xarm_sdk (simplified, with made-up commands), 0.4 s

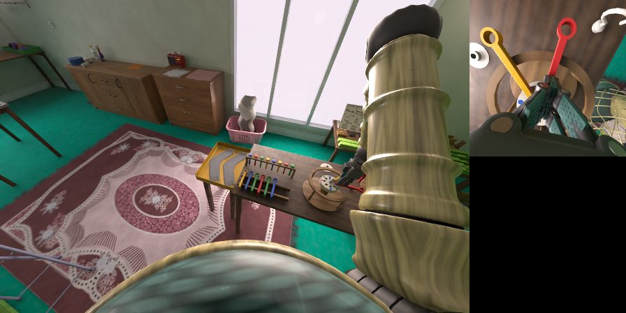R 539 -663 153, 1 -1 -100, -88 47 -1, 0. Base. Head -8 46. Camera 129 -11 870, 69 -10 -72, -14 -99 0
arm.set_servo_cartesian([539.1, -663.4, 153.0, -179.4, -0.1, -118.1])
arm.set_gripper_position(0)
base.move(0.0, 0.0, 0.0)
head.move(-7.9, 46.1)

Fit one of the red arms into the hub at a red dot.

arm.set_servo_cartesian([538.6, -662.4, 159.9, -179.5, -0.2, -118.1])
arm.set_gripper_position(3)
head.move(-7.8, 46.1)
